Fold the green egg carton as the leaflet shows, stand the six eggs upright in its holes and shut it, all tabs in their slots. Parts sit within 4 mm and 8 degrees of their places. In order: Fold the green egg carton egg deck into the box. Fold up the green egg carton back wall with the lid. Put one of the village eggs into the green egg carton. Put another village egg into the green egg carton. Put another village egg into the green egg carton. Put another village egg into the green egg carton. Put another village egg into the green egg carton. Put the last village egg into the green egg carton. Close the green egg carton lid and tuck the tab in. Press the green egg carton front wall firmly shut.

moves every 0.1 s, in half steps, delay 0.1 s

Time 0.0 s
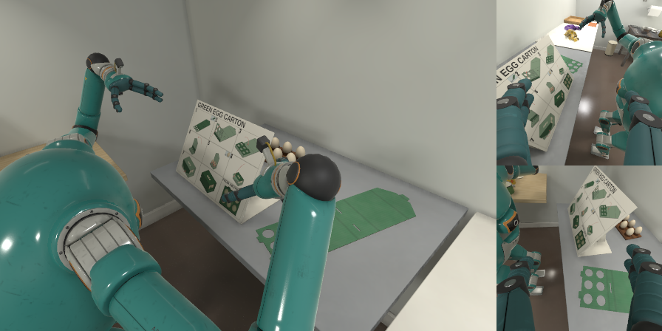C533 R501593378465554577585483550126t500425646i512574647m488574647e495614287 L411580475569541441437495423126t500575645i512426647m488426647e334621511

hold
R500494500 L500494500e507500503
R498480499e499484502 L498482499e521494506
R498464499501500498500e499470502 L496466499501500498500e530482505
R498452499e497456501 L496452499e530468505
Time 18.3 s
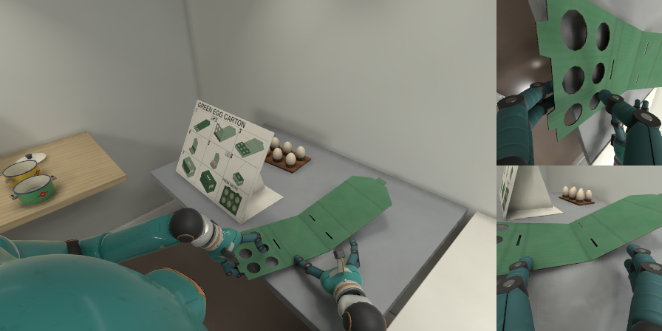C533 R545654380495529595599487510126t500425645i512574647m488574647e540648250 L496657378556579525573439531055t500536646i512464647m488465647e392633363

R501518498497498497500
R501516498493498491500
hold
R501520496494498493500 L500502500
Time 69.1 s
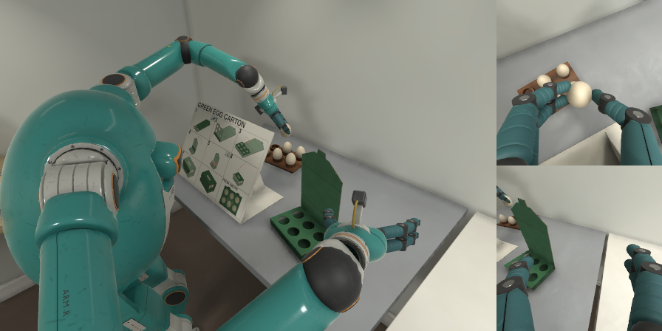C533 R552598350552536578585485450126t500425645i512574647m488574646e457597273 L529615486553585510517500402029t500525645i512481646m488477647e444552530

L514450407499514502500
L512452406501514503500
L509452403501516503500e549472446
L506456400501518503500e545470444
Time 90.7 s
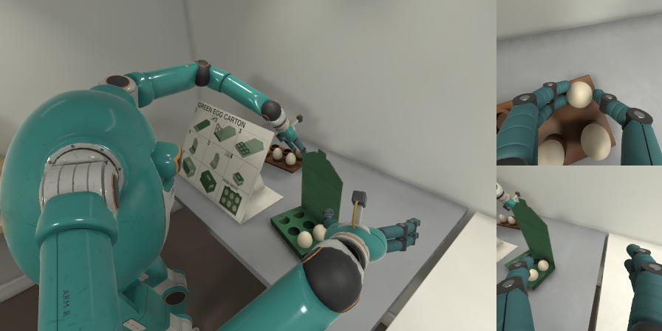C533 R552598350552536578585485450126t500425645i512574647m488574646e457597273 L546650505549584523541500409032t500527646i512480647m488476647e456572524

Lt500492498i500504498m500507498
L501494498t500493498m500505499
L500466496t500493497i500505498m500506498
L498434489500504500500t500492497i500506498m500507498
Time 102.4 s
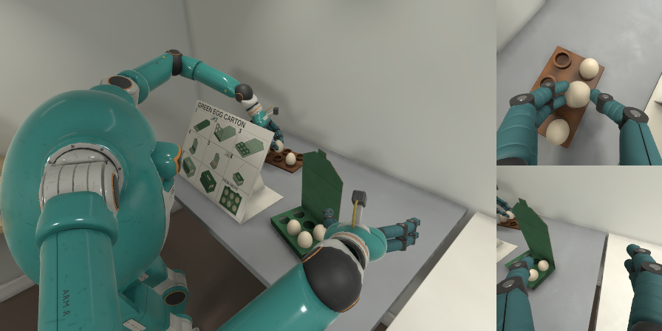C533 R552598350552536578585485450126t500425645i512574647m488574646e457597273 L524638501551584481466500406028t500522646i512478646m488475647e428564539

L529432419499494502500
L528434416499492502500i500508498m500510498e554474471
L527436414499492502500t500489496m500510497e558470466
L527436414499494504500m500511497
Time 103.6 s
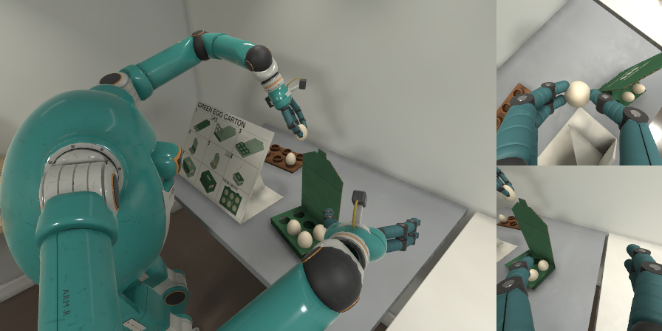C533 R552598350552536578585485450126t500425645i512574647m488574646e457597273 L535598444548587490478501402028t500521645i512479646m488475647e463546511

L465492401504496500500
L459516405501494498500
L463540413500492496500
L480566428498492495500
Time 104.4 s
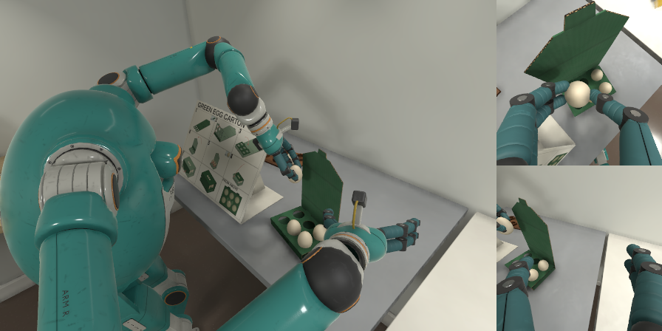C533 R552598350552536578585485450126t500425645i512574647m488574646e457597273 L527614409552585496488503401028t500521645i512479646m488475647e478549483

L538596485497496497500
L530588490
L517578494499500497500
L509546499
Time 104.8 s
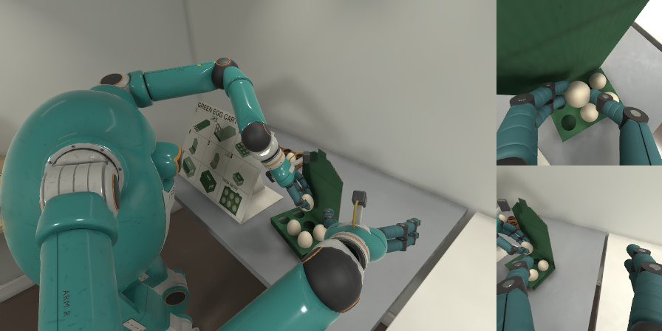C533 R552598350552536578585485450126t500425645i512574647m488574646e457597273 L534635405554584496491501400028t500521645i512479646m488475647e482564476

L502514501
hold
hold
L506516502
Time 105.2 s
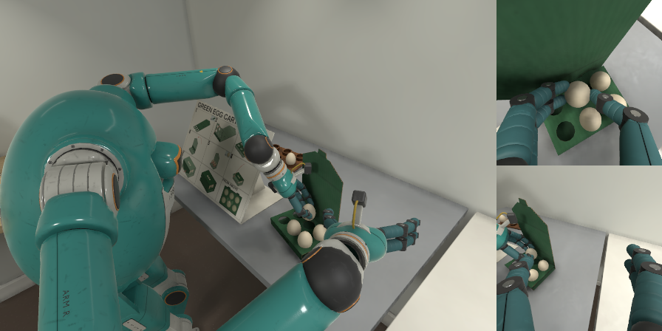C533 R552598350552536578585485450126t500425645i512574647m488574646e457597273 L535641405554584495491500400028t500521645i512479646m488475647e482568476

L507532503
L506532502
L502524501
L500522500
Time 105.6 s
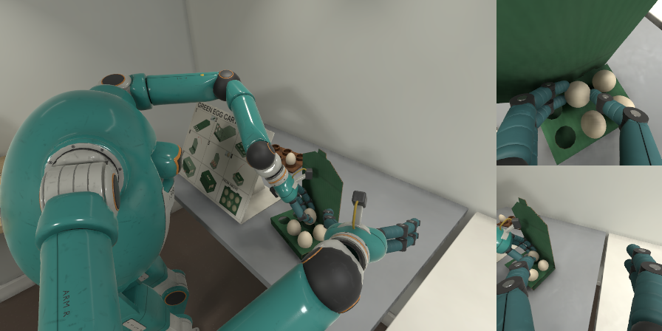C533 R552598350552536578585485450126t500425645i512574647m488574646e457597273 L536646405554584495491500400028t500521645i512479646m488475647e482571475

L500520500
L500512500
hold
hold
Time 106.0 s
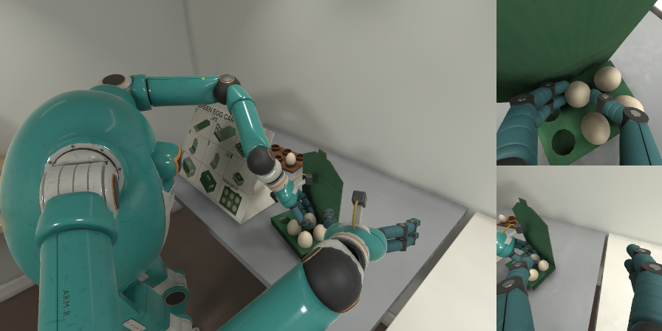C533 R552598350552536578585485450126t500425645i512574647m488574646e457597273 L536649405554584495491500400028t500521645i512479646m488475647e482574475

Lt500494499i500504499m500506499
Lt500499500i500501500m500501500
Lt500501500i500498500m500498500
Lt500502500i500497500m500497500
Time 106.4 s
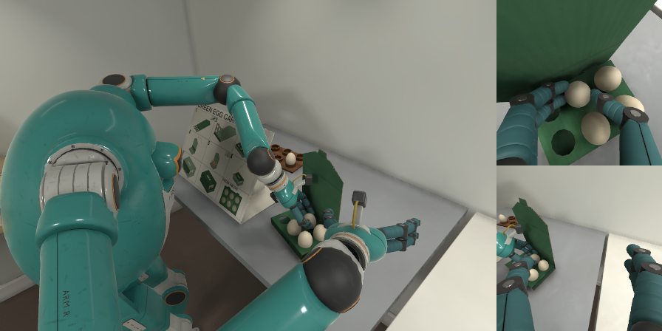C533 R552598350552536578585485450126t500425645i512574647m488574646e457597273 L536650405554584495491500400029t500522646i512478646m488474647e482574475

Lt500503500i500496500m500496500
Lt500503500
Lm500499500
Lt500503500m500502500
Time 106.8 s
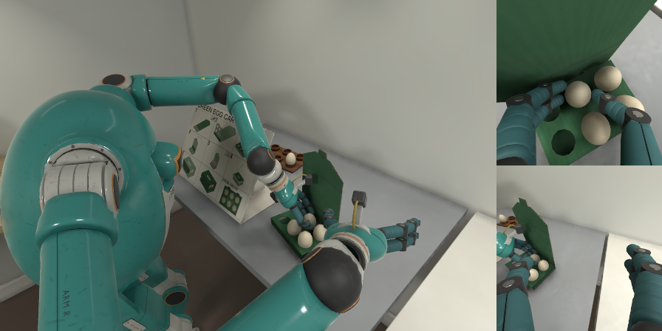C533 R552598350552536578585485450126t500425645i512574647m488574646e457597273 L536650405554584495491500400037t500527646i512474646m488471647e482574475

Lt500502499i500499500
Li500499500
L497482501
L493450502i500499500
L484420502
L474406507502498501500
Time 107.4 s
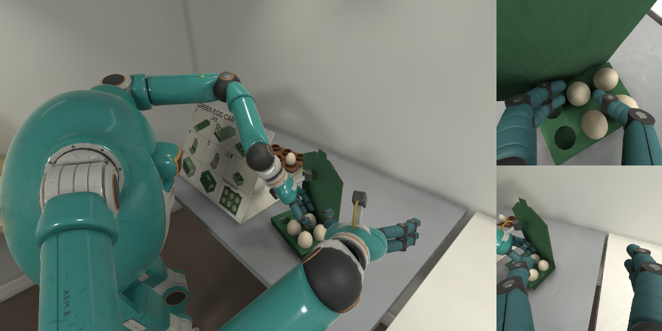C533 R552598350552536578585485450126t500425645i512574647m488574646e457597273 L535645406554584495491500400038t500528645i512473646m488472647e482571476

L465402512504496501500e491426518
L460402515504496501500
L463402518
L469402525503498503500
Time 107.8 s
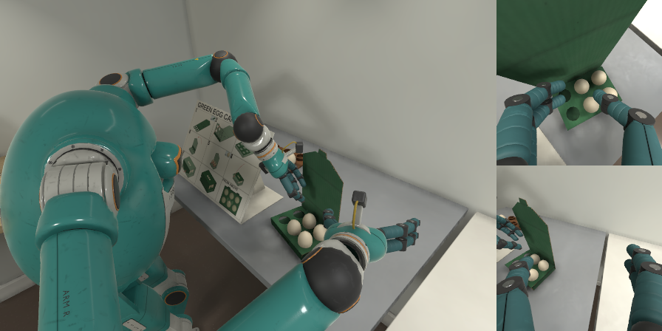C533 R552598350552536578585485450126t500425645i512574647m488574646e457597273 L528623408554584498493502400039t500528645i512473646m488473647e480556480

L486406535505500504500
L511412549506504507500
L533432564503506508500
L547456580500508506500
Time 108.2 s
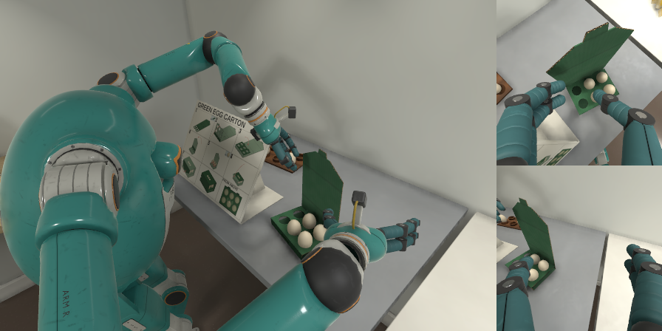C533 R552598350552536578585485450126t500425645i512574647m488574646e457597273 L526603416552585500492505400039t500528645i512473646m488473647e475543488

L544486592499506504500
L534504601495504502500
L520518604493502502500e457520578
L509528604494500500500e452522576
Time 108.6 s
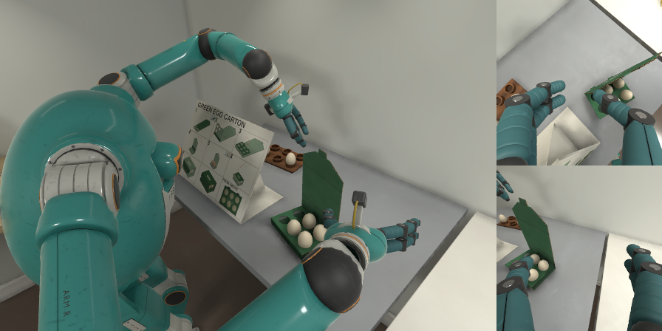C533 R552598350552536578585485450126t500425645i512574647m488574646e457597273 L535598435549587496487503401039t500528645i512473646m488473647e468545503

L505538600496500499500e452526569
L503548598497500497500e455530562
L502552595
L497554593501498498500
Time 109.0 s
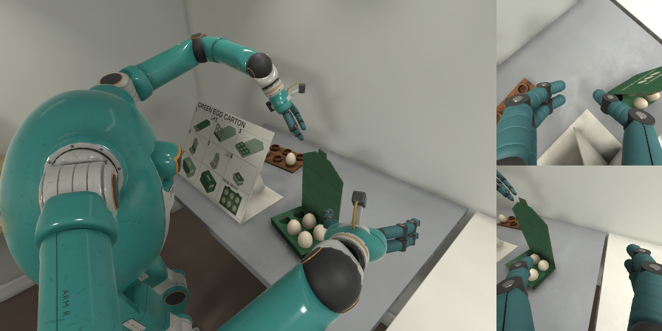C533 R552598350552536578585485450126t500425645i512574647m488574646e457597273 L537606458550586493487499401039t500528645i512473646m488473647e458550518

L495558590501498496500
L494562588501498496500
L493566585500496496500
L492568583
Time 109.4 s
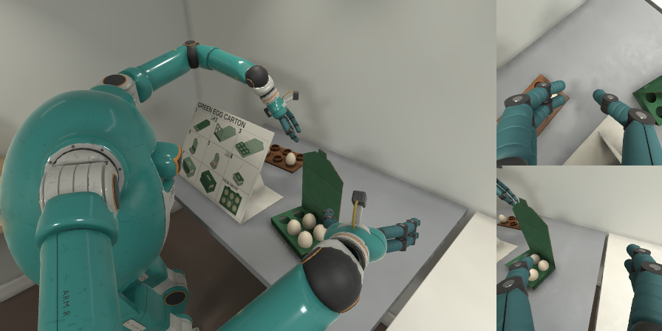C533 R552598350552536578585485450126t500425645i512574647m488574646e457597273 L536619478552585493488500401039t500528645i512473647m488473647e448557528

L491570569501498498500
L494572545501498498500e486526510
L498558523501498498500
L500526506
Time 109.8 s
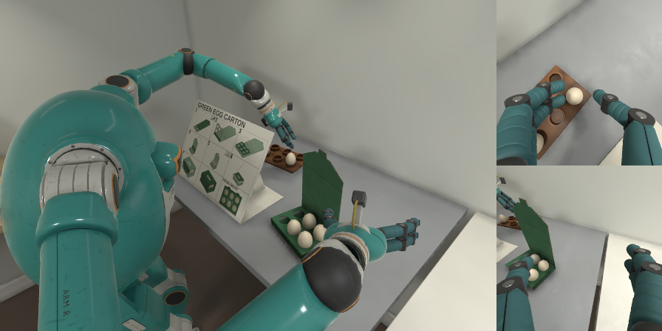C533 R552598350552536578585485450126t500425645i512574647m488574646e457597273 L534634492554584494490500401039t500528645i512473646m488473647e442564533

hold
L500498500
hold
L502510501t500507500i500493500m500493499
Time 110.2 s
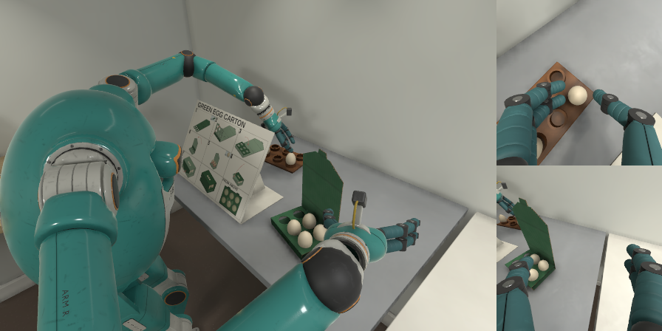C533 R552598350552536578585485450126t500425645i512574647m488574646e457597273 L534638493554584495490500400039t500528645i512473646m488473647e442565533

L502530501
L499542502
L499540502m500498500
L500534500i500499500
